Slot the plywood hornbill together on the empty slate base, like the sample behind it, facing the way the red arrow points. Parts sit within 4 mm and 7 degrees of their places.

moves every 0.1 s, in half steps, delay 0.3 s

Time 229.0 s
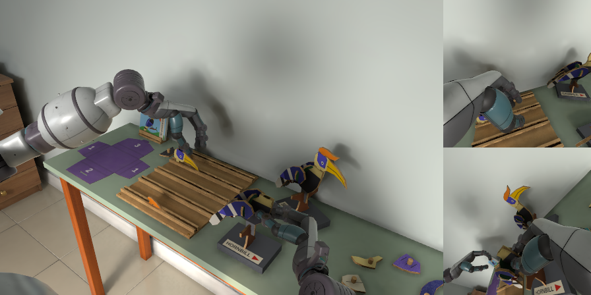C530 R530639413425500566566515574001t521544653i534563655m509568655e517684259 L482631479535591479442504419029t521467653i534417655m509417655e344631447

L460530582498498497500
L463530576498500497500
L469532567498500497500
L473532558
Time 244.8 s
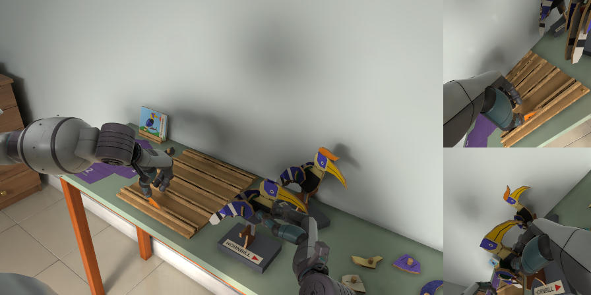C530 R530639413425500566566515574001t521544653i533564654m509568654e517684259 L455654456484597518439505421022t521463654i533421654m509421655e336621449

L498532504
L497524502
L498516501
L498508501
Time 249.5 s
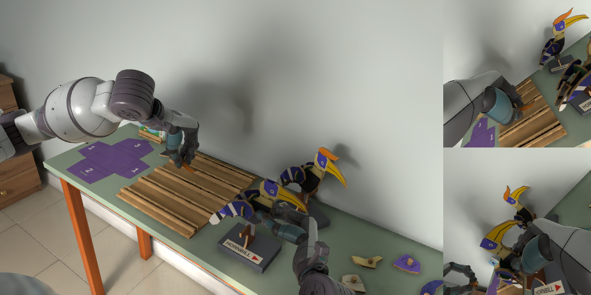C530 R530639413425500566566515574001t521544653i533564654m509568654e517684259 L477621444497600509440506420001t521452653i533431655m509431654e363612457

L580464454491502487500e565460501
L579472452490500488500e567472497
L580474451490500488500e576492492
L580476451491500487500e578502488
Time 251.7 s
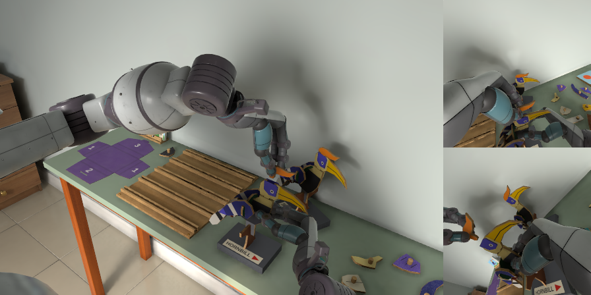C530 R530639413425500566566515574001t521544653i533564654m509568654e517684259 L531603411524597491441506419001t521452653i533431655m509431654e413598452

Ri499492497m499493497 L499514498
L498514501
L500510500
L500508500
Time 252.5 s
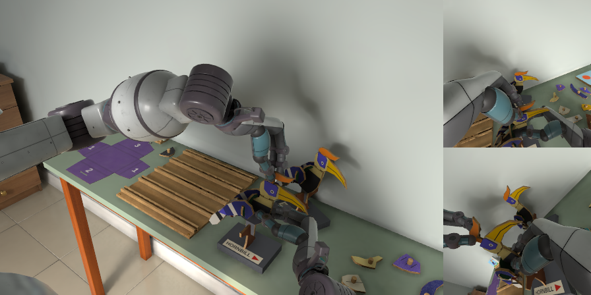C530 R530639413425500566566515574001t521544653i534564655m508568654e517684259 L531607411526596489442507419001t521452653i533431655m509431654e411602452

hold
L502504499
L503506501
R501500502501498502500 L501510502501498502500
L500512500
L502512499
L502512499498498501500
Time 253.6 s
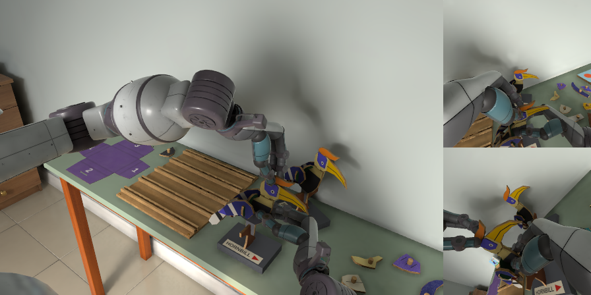C530 R530639413425499566565515575001t521544653i534564655m508567654e517684260 L531610411525596490443506418001t521452653i533431655m509431654e412603452

hold
hold
hold
Lt501491497i499505498m500504498
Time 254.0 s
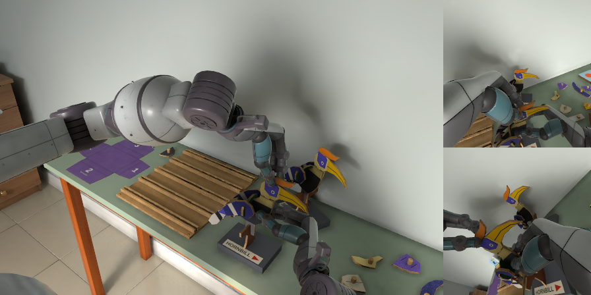C530 R530639413425499566565515575001t521544653i534564655m508568654e517684259 L531610410525596490443506418000t521452653i533431655m509431654e412603452

L500504500t501500500i500501500m500501500
L500502500t500501500i500499500m500499500
L500500500
L498496501t500500499i500499500m500499500
L498492501t500501500i500499500m500499500
L497486502t500505500i500495500m500495500e498486504
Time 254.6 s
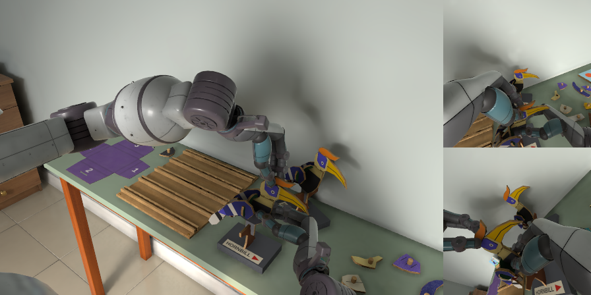C530 R530639413425499566565515575001t521544653i534564655m508568654e517684260 L531610410524597490443506418004t522454654i533430655m509430654e412603452

L497478502t500509500i500491500m500491500
L493468504t500509500m500491500
L493460504m500495500
L492456505
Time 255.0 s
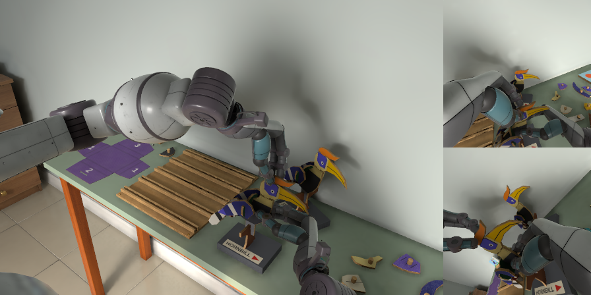C530 R530639414425499566565515575001t521544653i534564655m508568654e517684260 L531608411524597490443506418010t522457653i533427655m509426654e412601452

L492458503
L494470502
Rt504516495i497491496 L497480502
hold
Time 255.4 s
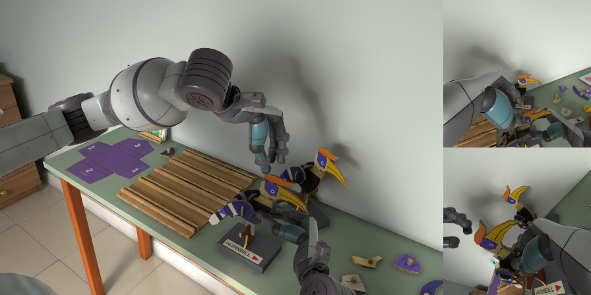C530 R530639413425499566565515575001t521544653i534564655m508568654e517684260 L529599412524596490443506418024t521464653i533420655m509419654e412597453

hold
hold
hold
hold
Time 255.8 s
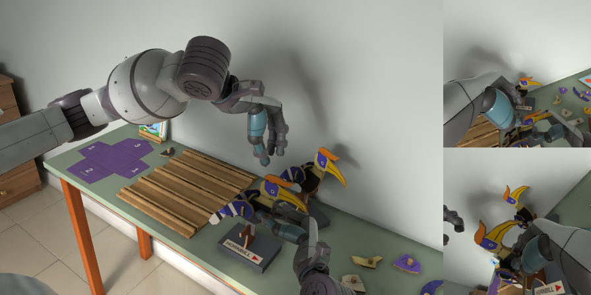C530 R530639413425499566565515575001t521544653i534564654m508567654e517684260 L529596412524597490443506418024t521464653i533420655m509419654e413595453

Rt502508498i499495498m500497498
Rt501500500i500499500m500499500
Rt500499500i500501500m500501500
hold
Rt500500499i500501500m500501500
Rt500499500i500501500m500501500
Rt500496500i500506500m500506500
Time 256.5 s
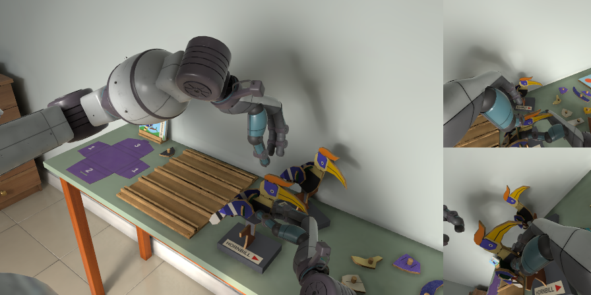C530 R530639413425499566565515575004t521542654i534565655m508568655e517684260 L529596412524597490443506418024t521464653i533420655m509419654e413595453

Rt500496500i499509500
Rt500498500
Rt500501500m501501500
Rt500503500 L496498500e492494503
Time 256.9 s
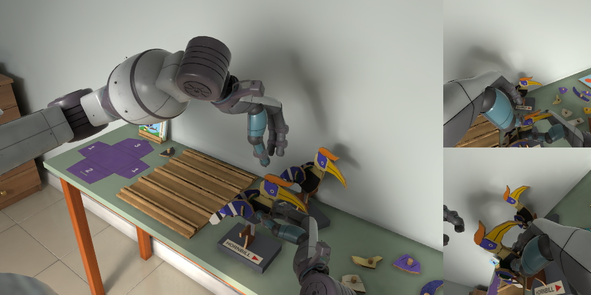C530 R530639413425499566565515575008t521541653i534567655m508571655e517684260 L529596412524597490443506418024t521464653i533420655m509419654e413595453

R503500498 L487498501e487494506
R507500493 L470494505e475498509
R512500490 L452494507e461504513
R521498484 L434488509e449500516
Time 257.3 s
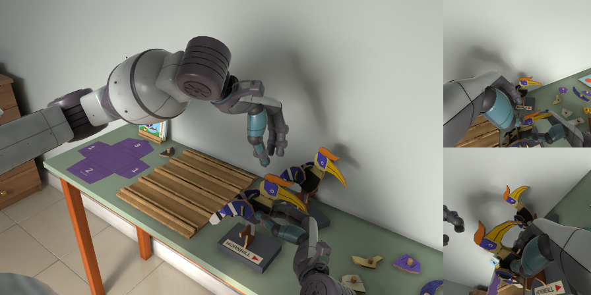C530 R530639413425499566565515575014t521540653i533575655m509575655e517684260 L528596412524597490443506418024t521464653i533420655m509419654e412594453

R528502477 L421490510e430496521
R534500468 L417488511e415468523
R538498459 L415486512e411466521
R537502446 L419488511e420482516
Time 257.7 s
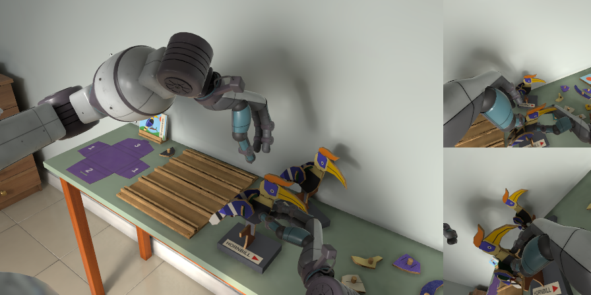C530 R533639411425499566565515575013t521541653i533575655m509575655e518683258 L519594413525596491443506418024t522464653i533420655m509419654e404594456

R535500435 L428488510e434496509
R527500428 L445490507e451496505
R520500428 L463494505e466498503
R514500441 L481496503e478496502
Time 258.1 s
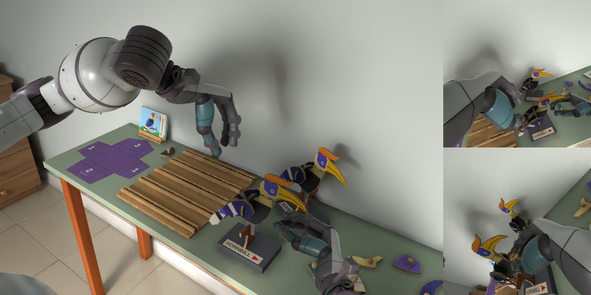C530 R541639402425499566565515574013t521541653i533575655m509575655e519681251 L501592416525596491443507418024t521464653i533420655m509419654e387590460

R510500460 Le491496501
R505502478
R502502492
L500500500
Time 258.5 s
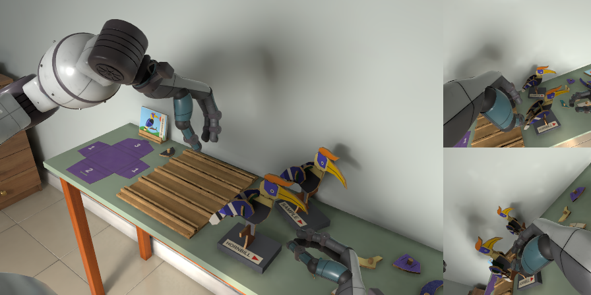C530 R546639388425499566565515574013t521541653i533575655m509575655e516679240 L492590417525596491443507418024t521464653i533420655m509419654e378589461

hold
hold
hold
hold
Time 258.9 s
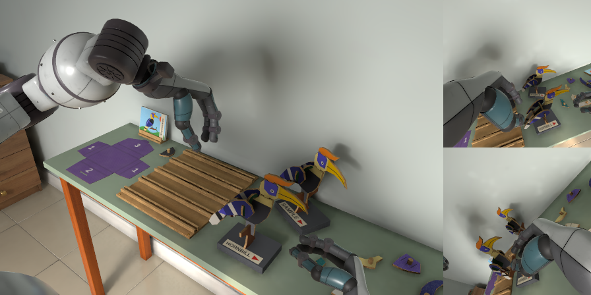C530 R547640385425499566565515574013t521541653i533575655m509575655e515679238 L492591417524597490443506418024t521464653i533420655m509419654e378589461

hold
hold
hold
hold
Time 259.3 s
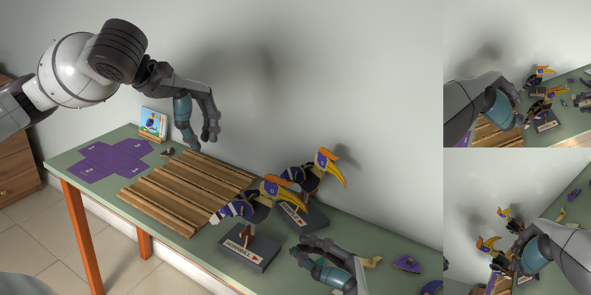C530 R547640385425499566565515575013t521541653i533575655m509575655e515679238 L492591417524597490443506418024t521464653i533420655m509419654e378589461

hold
hold
hold
hold
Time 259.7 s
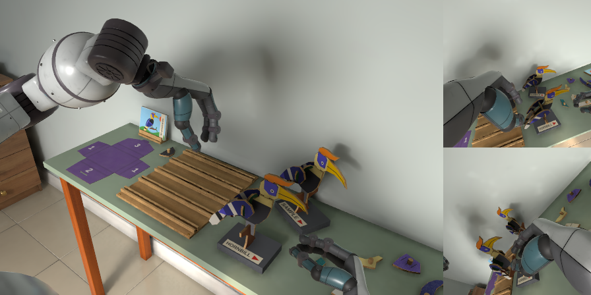C530 R547640385425499566565515575013t521541653i533575655m509575655e515679238 L492591417524597490443506418024t521464653i533420655m509419654e378589461

done
